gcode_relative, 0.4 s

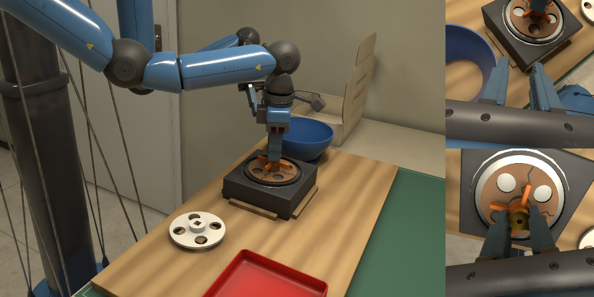R 519 186 127, 0 0 -100, 51 -86 0, 27. L 412 317 167, 56 -49 -67, -66 -75 0, 30. Base. Camera 882 -565 557, -50 74 -46, 82 57 2

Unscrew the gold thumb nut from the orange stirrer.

T1 G91 G1 X0.0 Y0.0 Z0.0 A0.0 B0.0 C-0.8 S37.3
